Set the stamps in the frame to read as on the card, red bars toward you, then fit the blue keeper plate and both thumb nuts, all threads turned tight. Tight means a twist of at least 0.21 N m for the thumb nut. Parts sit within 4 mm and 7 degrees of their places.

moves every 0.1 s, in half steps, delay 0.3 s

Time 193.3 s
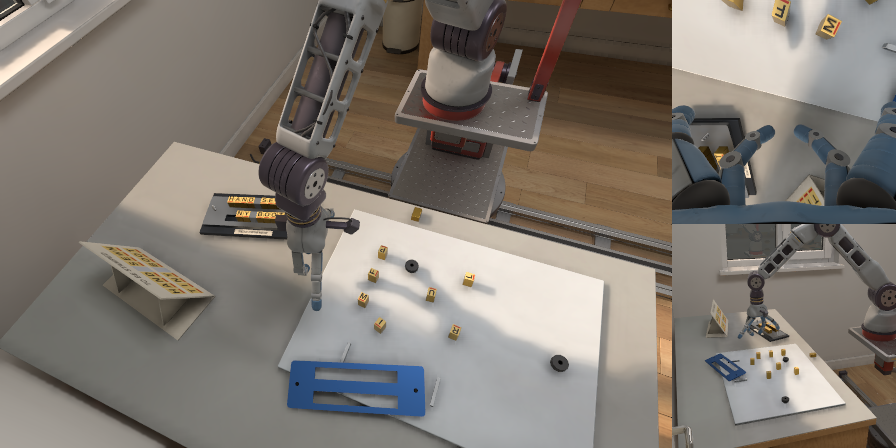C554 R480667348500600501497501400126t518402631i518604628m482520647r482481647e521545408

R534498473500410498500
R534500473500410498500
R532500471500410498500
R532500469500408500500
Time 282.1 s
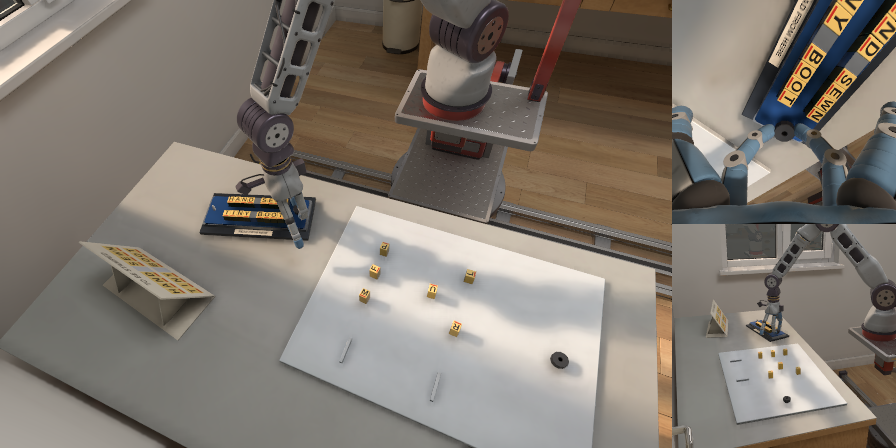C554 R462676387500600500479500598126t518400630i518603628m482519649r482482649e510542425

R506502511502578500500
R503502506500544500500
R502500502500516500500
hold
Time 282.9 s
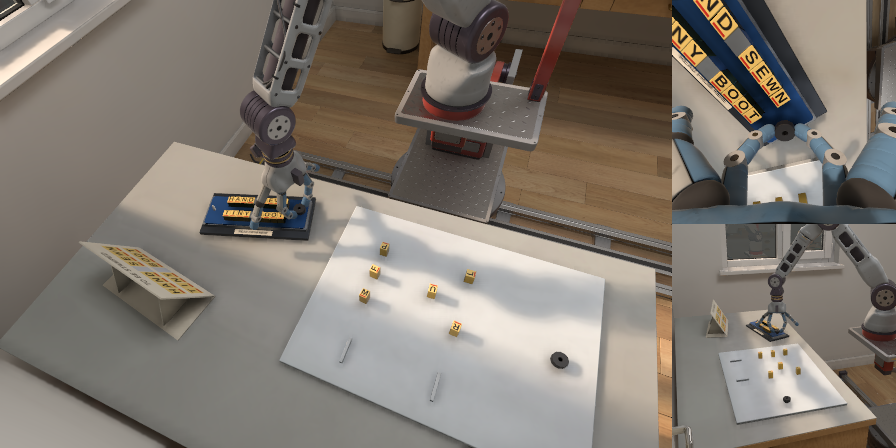C554 R463676391500600500564500577126t518400630i518603628m482519649r482482649e510540427

Rm500506500r500494500
Rm500500499r500499499
Rm500497498r500502498
Rm500497498
hold
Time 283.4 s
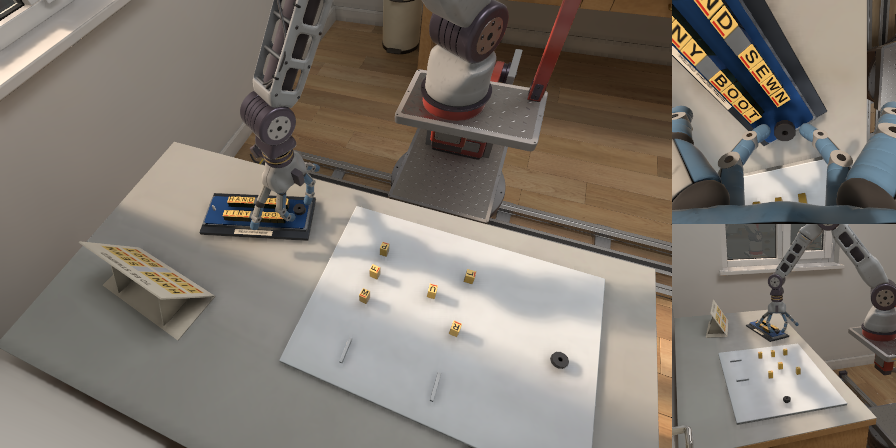C554 R463676390500600500564500577126t518400630i518603628m482528649r482474649e510540426

Rr500500499
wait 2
R495500497500472500500
R493498493500440500500
R494498487500410500500
R498498484500392500500
R499500482500382498500
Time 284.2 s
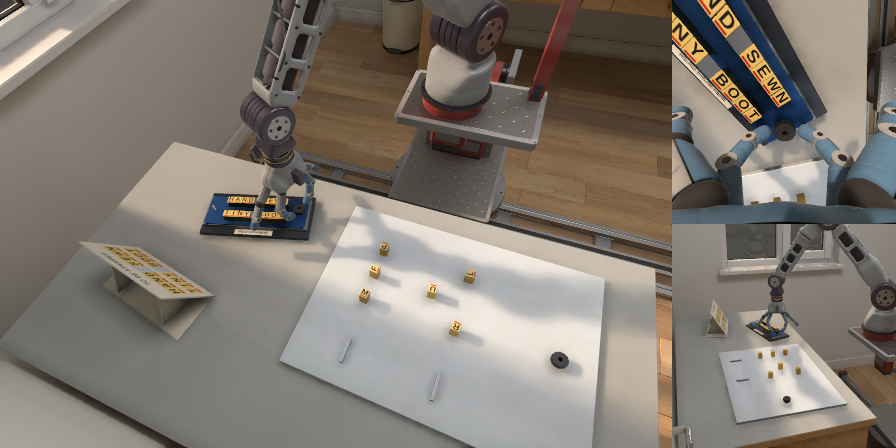C554 R462676390500600500559500581126t518400630i518603628m482525647r482476647e510541426

R501498482500380498500
R505500481500380498500
R512500484498380500500
R514500488498378498500
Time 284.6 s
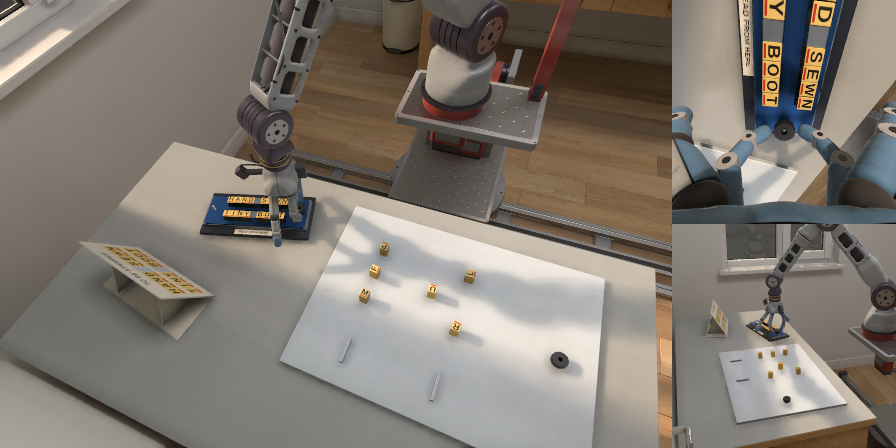C554 R461675387500600500478500598126t518400630i518603628m482525647r482476647e510542424

R517498489500378498500
R517500493500380500500
R520500497498380500500
R518500501500380498500
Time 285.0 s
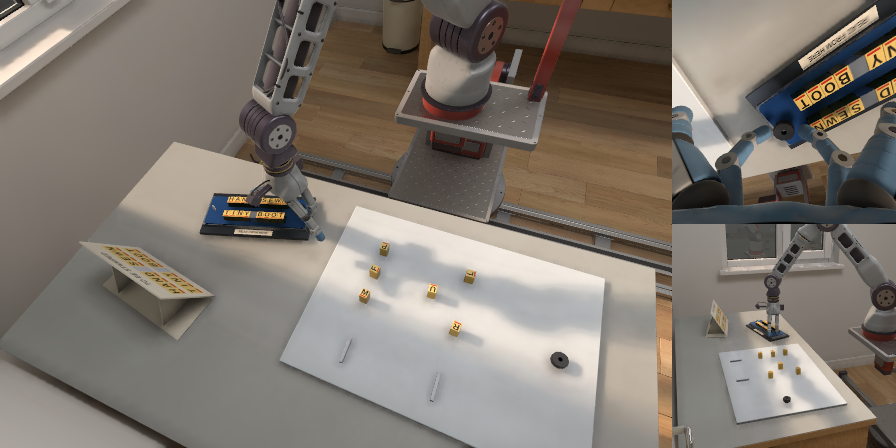C554 R464675384500600500411500546126t518400630i518603628m482525647r482476647e511541423

R519500505500380498500
R516498510500380498500
R514498514500380498500
R511500517500380498500
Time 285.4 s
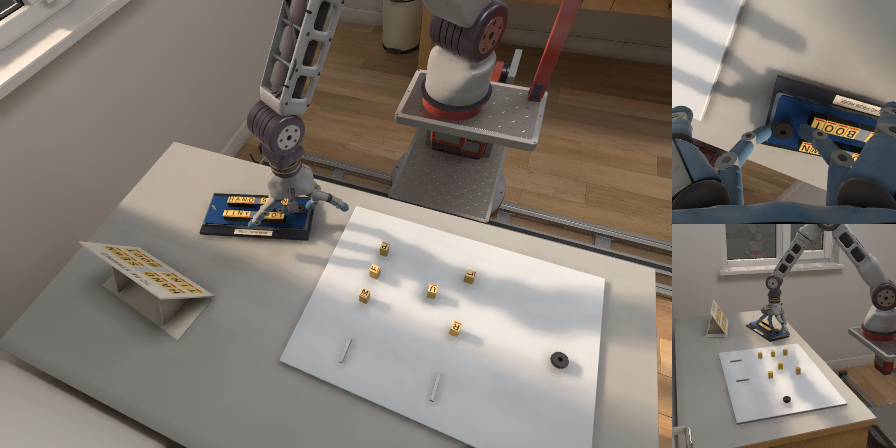C554 R467675383500600500404500472126t518400630i518603628m482525647r482476647e513541423

R507500519500380498500
R503500518500378500500
R501502518500378500500
R495502519500380498500
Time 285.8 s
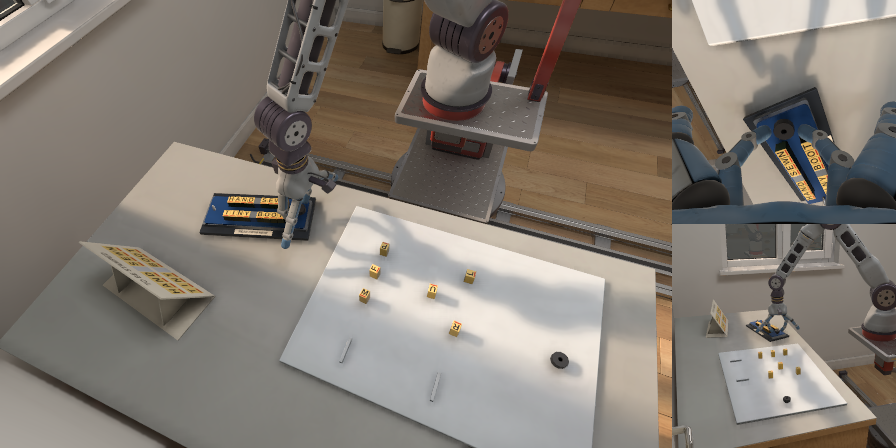C554 R470675386501600500460500408126t518400630i518603628m482525647r482476647e514539424

R491500518500380498500
R488500514500380500500
R485500510500380500500
R483502507500380498500
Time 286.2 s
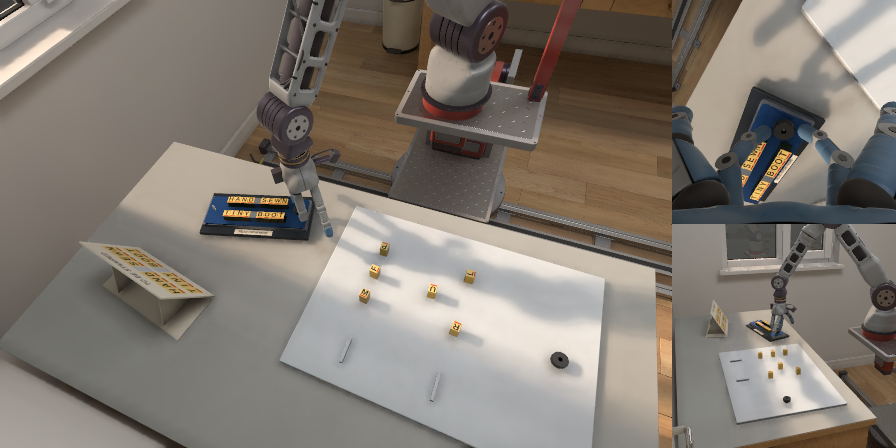C554 R470675390500600500545500411126t518400630i518603628m482525647r482476647e514538426

R481502505500382498500
R484502502500398500500
R488502500500422500500
R494502499500456500500
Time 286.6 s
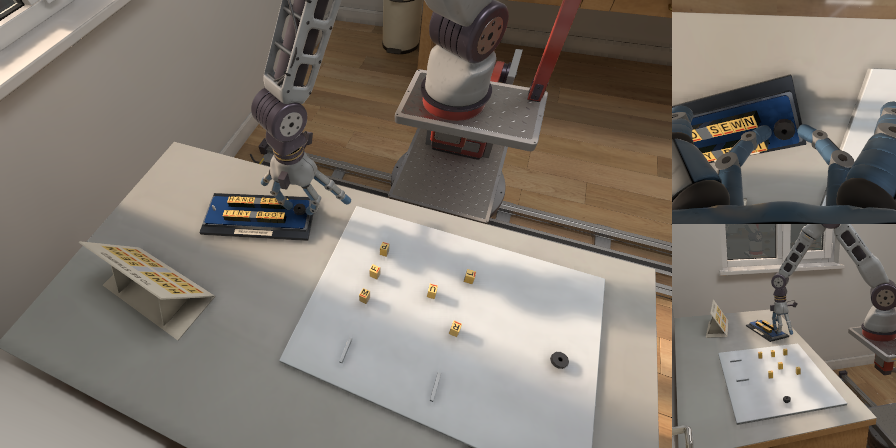C554 R467675392500600500597500476126t518400630i518603628m482525647r482476647e513539427

R496502501500484500500
R500500500
hold
Rm500492499r500509500
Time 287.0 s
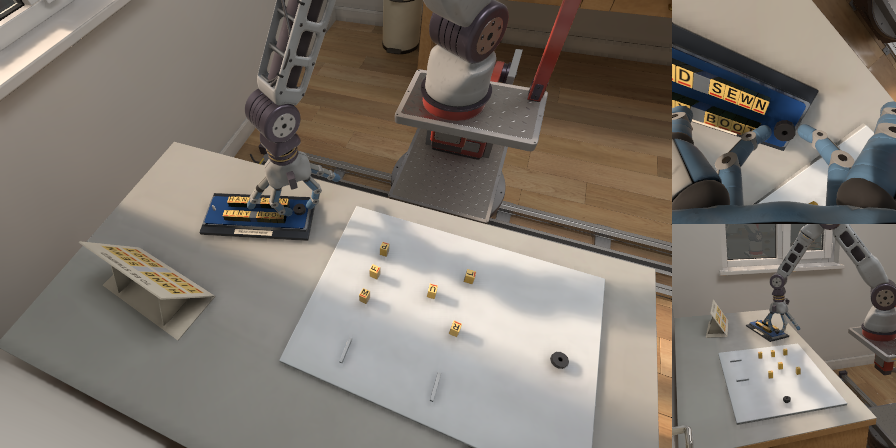C554 R465676392500600501594500534126t518400630i518603628m482525647r482476647e511540427

Rm500490500r500509501
Rr500509500
Rm500491500r500510499
Rm500490499r500511498
